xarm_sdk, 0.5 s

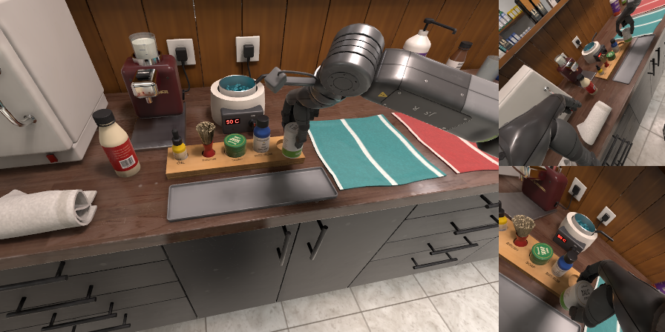R 522 -207 1013, -1 0 -100, 100 1 -1, 40, tips 16 17 125, 24 72 125, 6 73 125, -10 42 56, -22 42 51. L 352 336 1154, 0 0 -100, -88 47 0, 96, tips 15 12 123, 21 -106 124, 4 -106 125, -13 -107 122, -28 -104 102. Base. Head -11 39. Camera 120 -17 1330, 70 -15 -70, -20 -98 2
right.set_servo_cartesian([522.3, -206.7, 1012.8, -179.6, 0.0, 90.6])
right.set_gripper_position(357)
right.move_thumb(15.6, 16.9, 124.6)
right.move_index(23.7, 71.9, 125.2)
right.move_middle(6.5, 72.5, 125.2)
right.move_ring(-10.5, 42.3, 55.8)
right.move_little(-22.1, 41.8, 50.9)
left.set_servo_cartesian([351.8, 335.7, 1153.7, 179.8, -0.1, -117.9])
left.set_gripper_position(850)
left.move_thumb(15.1, 12.0, 123.1)
left.move_index(21.1, -105.7, 124.2)
left.move_middle(4.0, -106.2, 125.3)
left.move_ring(-12.5, -106.9, 121.5)
left.move_little(-28.1, -104.4, 102.2)
base.move(0.0, 0.0, 0.0)
head.move(-11.5, 39.0)

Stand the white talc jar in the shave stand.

right.set_servo_cartesian([583.8, -216.3, 995.2, -179.8, 0.3, 90.6])
right.set_gripper_position(225)
right.move_thumb(16.4, 34.5, 121.6)
right.move_index(22.6, 63.7, 123.6)
right.move_middle(6.3, 63.2, 122.6)
right.move_ring(-10.7, 42.5, 55.7)
right.move_little(-21.4, 40.9, 51.6)
left.set_servo_cartesian([353.3, 336.9, 1152.9, 179.8, -0.1, -117.9])
